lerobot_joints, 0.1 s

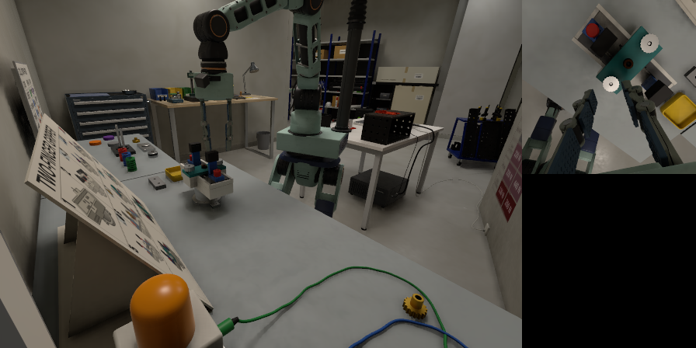R joints -13 27 -32 93 15 65 125, 527 -94 164, 0 0 -100, 54 -84 0, 41. Torso joints 330. Base. Camera 1062 319 349, -82 -42 -38, -46 89 1
{"j1.pos": -12.7, "j2.pos": 26.8, "j3.pos": -31.6, "j4.pos": 92.5, "j5.pos": 15.4, "j6.pos": 65.1, "j7.pos": 124.6, "grip.pos": 29, "t1.pos": 330.0, "forward.pos": 0.0, "left.pos": 0.0, "turn_left.pos": 0.0}

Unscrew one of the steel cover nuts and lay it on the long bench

{"j1.pos": -12.7, "j2.pos": 27.1, "j3.pos": -31.5, "j4.pos": 92.4, "j5.pos": 15.4, "j6.pos": 65.0, "j7.pos": 124.6, "grip.pos": 27, "t1.pos": 330.0, "forward.pos": -0.1, "left.pos": -0.1, "turn_left.pos": 0.0}
